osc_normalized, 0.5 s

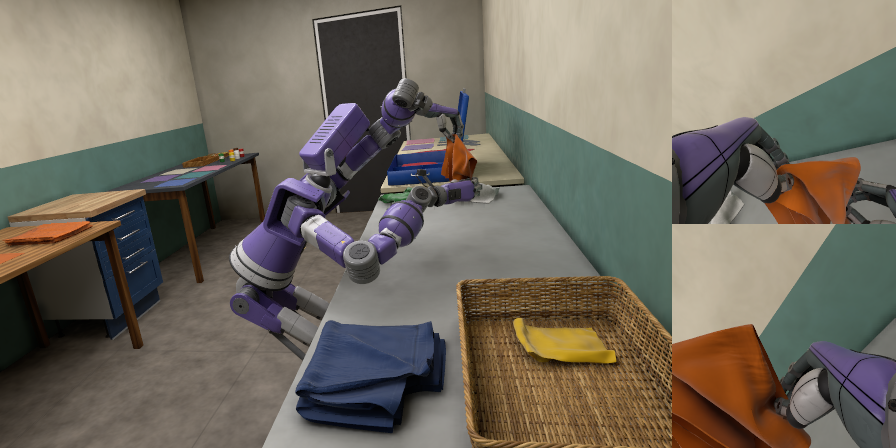R 635 -15 249, 32 95 0, 95 -32 0, 0, tips 17 44 121, 21 58 125, 4 58 125, -13 55 121. L 593 7 388, 23 9 -97, -87 -43 -25, 0, tips 17 -44 122, 21 -58 125, 4 -57 124, -12 -54 121. Base. Camera 561 -1602 608, -23 93 -28, 97 20 -12

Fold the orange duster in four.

[0.000, 0.000, 0.000, 0.000, 0.000, 0.000, 1.00, 0.002, 0.010, -0.003, -0.003, -0.010, -0.003, -0.001, -0.011, -0.002, 0.000, -0.013, 0.000, 0.000, 0.000, 0.000, 0.000, 0.000, 0.000, 0.99, 0.000, 0.000, 0.000, 0.000, 0.000, 0.000, 0.000, 0.000, 0.000, 0.000, 0.000, 0.000, 0.000, 0.000, 0.000]
